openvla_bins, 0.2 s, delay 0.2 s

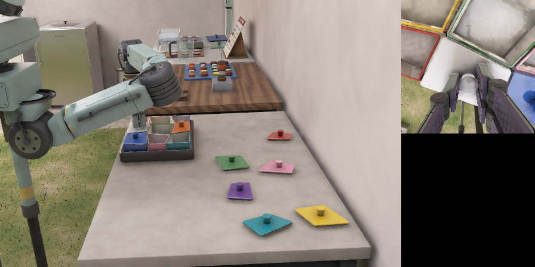R -218 -44 1578, 4 94 35, 41 30 -86, 20. Base. Camera 1409, -4 -94 -35

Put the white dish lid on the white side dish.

128 128 128 128 128 128 76 128 128 128
